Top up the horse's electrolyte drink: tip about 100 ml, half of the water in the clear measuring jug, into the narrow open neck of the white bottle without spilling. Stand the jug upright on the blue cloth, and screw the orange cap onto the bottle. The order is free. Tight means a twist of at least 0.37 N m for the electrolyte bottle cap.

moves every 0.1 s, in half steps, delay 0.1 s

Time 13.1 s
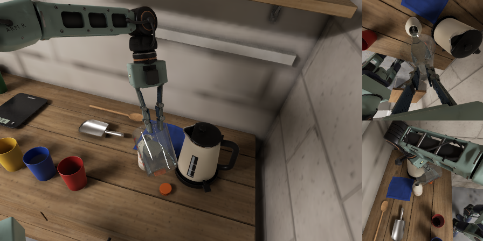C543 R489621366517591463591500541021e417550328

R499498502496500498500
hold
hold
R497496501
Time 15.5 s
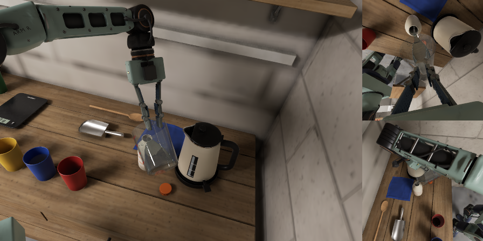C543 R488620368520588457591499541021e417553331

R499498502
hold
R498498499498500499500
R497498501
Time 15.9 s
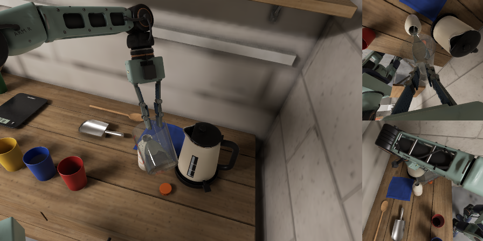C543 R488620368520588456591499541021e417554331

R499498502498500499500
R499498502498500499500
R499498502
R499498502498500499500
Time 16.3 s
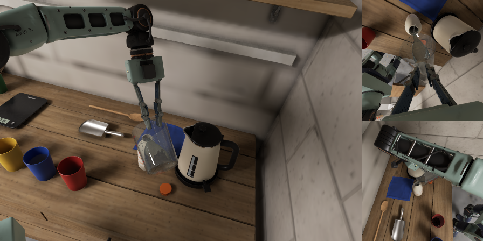C543 R487620368520587455591500541021e417555332

hold
R499498502498500499500
hold
R501498498500500500500
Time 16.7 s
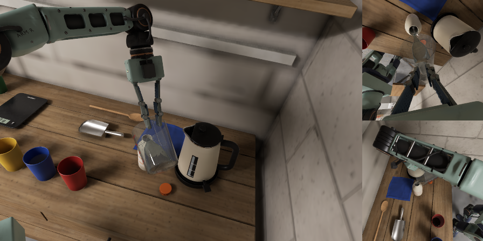C543 R487620369520587455591500541021e417555332

R503500493504500502500
R505504487509500504500
R507508479515500506500
R512510472520500509500
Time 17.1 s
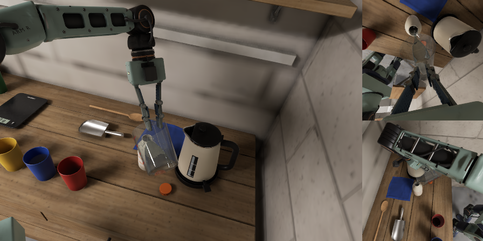C543 R488621366518590461591499541021e417550328

R513512469525500513500
R513512469525500513500e507456453
R513512469526500511500e509460454
R512510470524500510500
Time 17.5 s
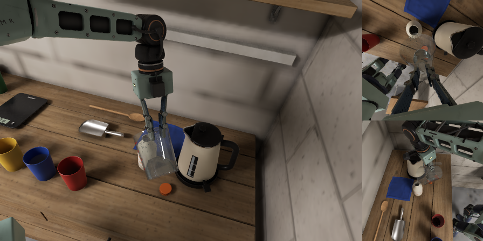C543 R491624360510597478591500541021e418542320

R512508470522500509500
R511506474520500510500
R509504478518500510500
R509502484513500505500
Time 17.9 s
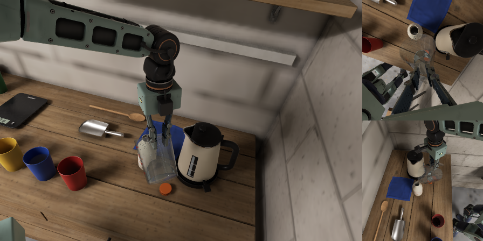C543 R494626354502600497591500541021e422534308

R504500491507500503500
R499500497
hold
R501498498
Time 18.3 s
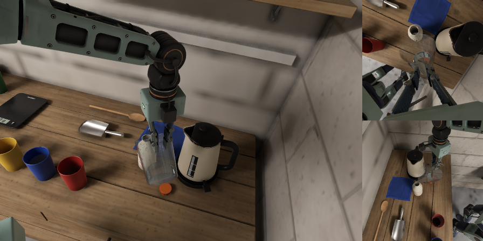C543 R494627352500600501591500541021e423533306

hold
hold
hold
hold
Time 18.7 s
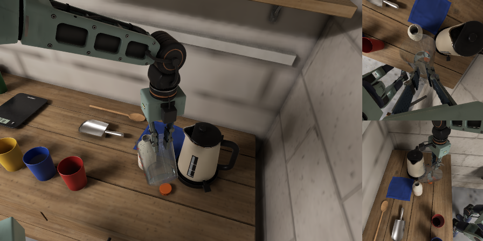C543 R494626352500600500591500541021e423533306

R500498500502500501500
R500496500502502501500
R499492497504504502500
R498484495507506503500
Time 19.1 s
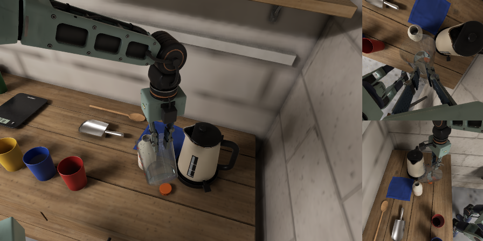C543 R494626352500600502592500539021e423532305

R495474491511508505500
R492466492516512504500
R489460495521518507500
R487454501525520508500
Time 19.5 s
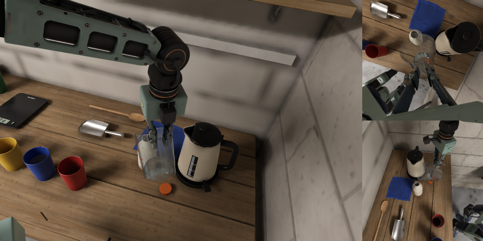C543 R493620351497599512595499532021e423529299

R486454507525520508500
R482458516526522506500
R479466528526522505500
R480470537526522505500
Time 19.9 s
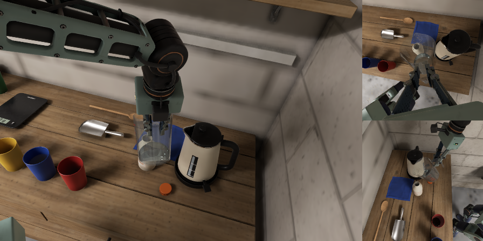C543 R489610354496594534599499514021e422523282

R480476548527524503500
R477484555526524500500
R476492562526524500500
R478500567524526499500
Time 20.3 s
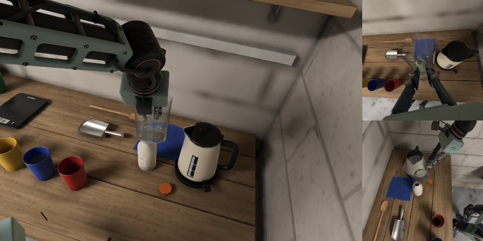C543 R485607365502586550600499497021e421521274

R481510572522526499500
R479518576521526496500
R481530577519528495500
R482540579517530496500
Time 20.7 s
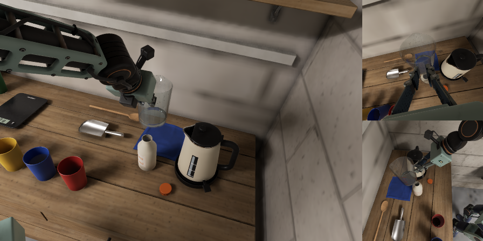C543 R480611383518576563596499473021e419522276

R486550579512530496500
R488560575508532497500
R490568570505532498500
R491574563505530498500
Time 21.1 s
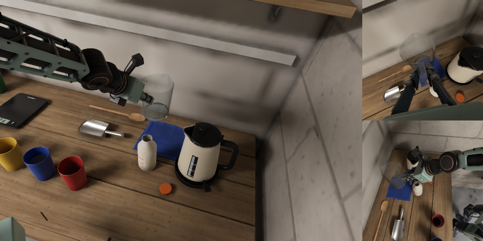C543 R478622398533571562588500453021e413525290

R492582555503530497500
R494588545501528498500
R495590533501522498500
R500592522501516498500
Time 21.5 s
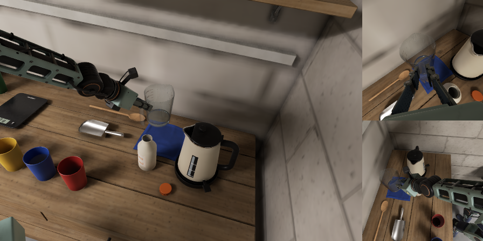C543 R476641409546571554576500435021e399539314

R501584513500512500500
R501570507500506500500
R499556502500502500500e552506520
R503538499
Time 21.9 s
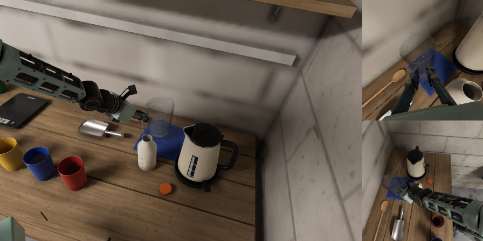C543 R476660412551570550570500429021e401550327

R500522500
R497510501
R500504500
R501502498e516498498
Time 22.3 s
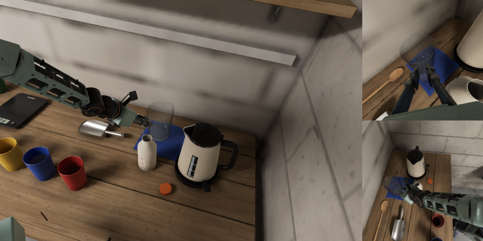C543 R476663412550571550571500429021e405550328

hold
hold
hold
hold
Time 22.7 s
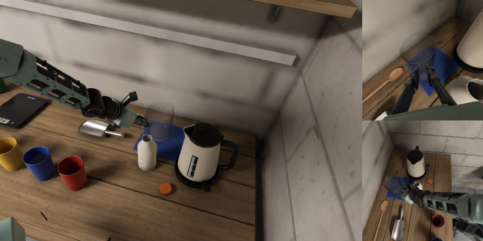C543 R476663412550571550571500429021e407550328

R499500502503500499500
R499502502
R500504500501500498500
R498504499
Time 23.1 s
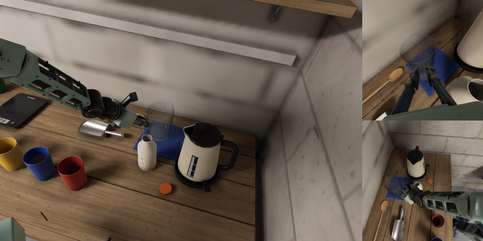C543 R476664412550570551571500429021e408550328

R500498500
hold
hold
hold
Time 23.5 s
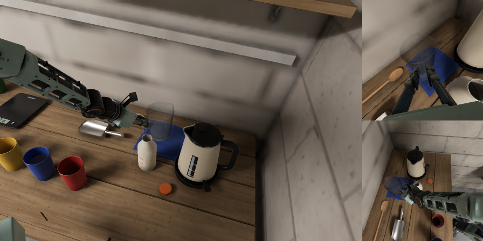C543 R476664412550570550571500429021e408550328

hold
hold
R500500500500500500525
hold
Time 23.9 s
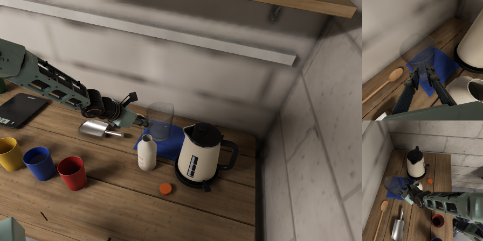C543 R476663412550570550571500429021e408550328

hold
hold
hold
hold
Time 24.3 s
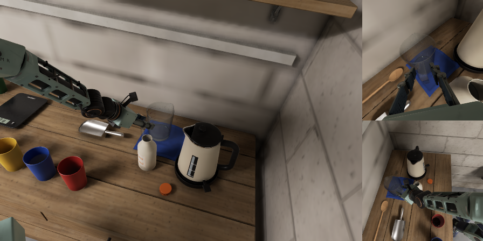C543 R476663412550570550571500429046e408550328

hold
hold
R498498499
R497496497500500500504
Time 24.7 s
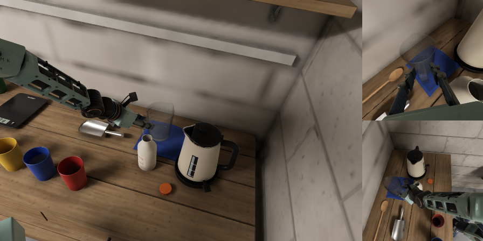C543 R476664412550570550571500429046e408550328

R494488493
R489478489500500500507
R484466482496500500500
R481456477491496501500
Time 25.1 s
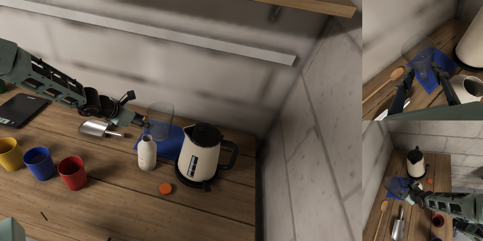C543 R474659409550571549571499429054e401548325

R477446477485486500500e387520481
R485442470474476500504e425508477
R498448458463468500500e470494479
R502454453455456499500
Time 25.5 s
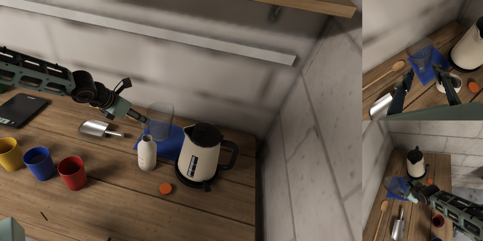C543 R471649403543578545580490441058e385550321

R512464444452448495500
R521474439452442495503
R524482438457438495500
R528488438462438497500
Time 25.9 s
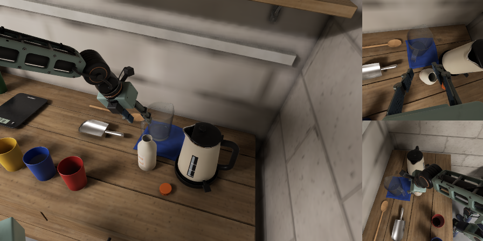C543 R473641391530590531595474484061e390544316

R528494438466436499500
R532498440466434499500
R531504441470434498500
R533510442472432499504
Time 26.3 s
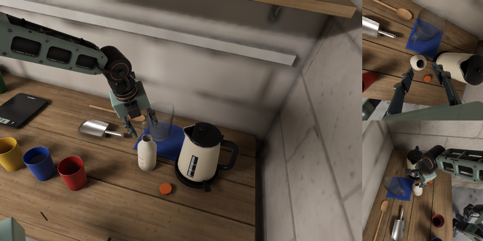C543 R480640376518596519586475544061e407536311

R532516444476430501500e551494498
R532522449478428501505e549498501
R531528452480428502500e549502503
R531530457482430501500e548506505
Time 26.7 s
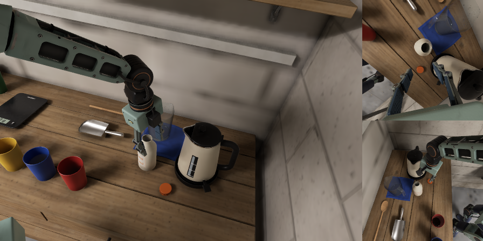C543 R487644366511599511556485581066e415535311

R531536463486428503500e549510507
R529542467488428504500
R527546472488428504500
R525548478490426502503
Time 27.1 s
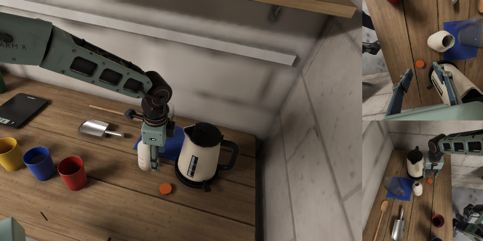C543 R493652358504600505505495600066e426537312

R522554483492426503500
R522558490495428502500
R518558494495436502500
R513550499497444501500
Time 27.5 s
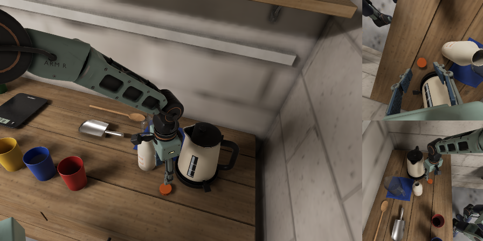C543 R499666355500600501447500585069e440543316

R510536502497458501500
R506524502500474500500
R502512501500488500500e501506507
hold
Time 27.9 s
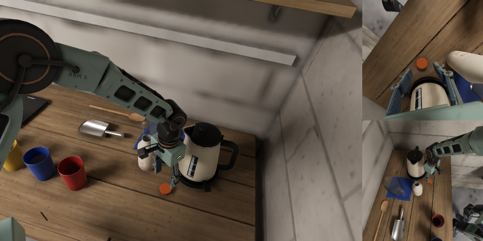C543 R500672355500600500430500571069e444546318

hold
hold
R500506500
R500514500
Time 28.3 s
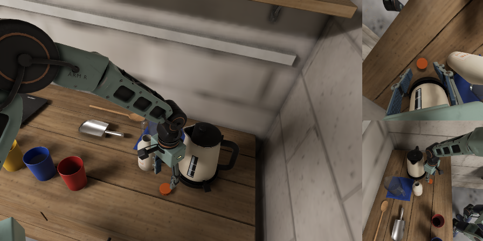C543 R500672355500600500430500571069e443547318

R503526499
R503536499
R504544502
R502546501503500499497
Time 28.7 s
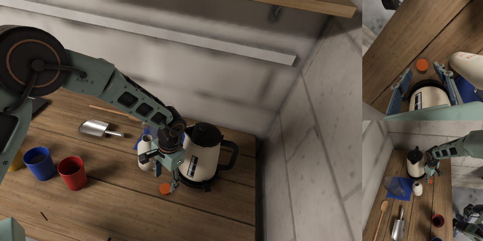C543 R500680355500600500430500571069e446551321

R503540499
R501532498500500500497
R500524500
R500520500
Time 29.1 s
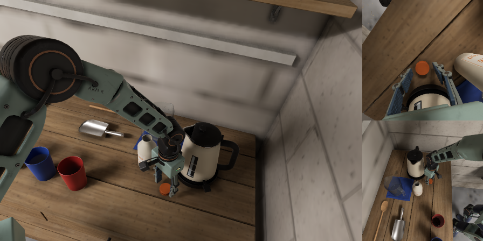C543 R501687355500600500430500571065e449554323

R500514500
R499508502
hold
R500500500
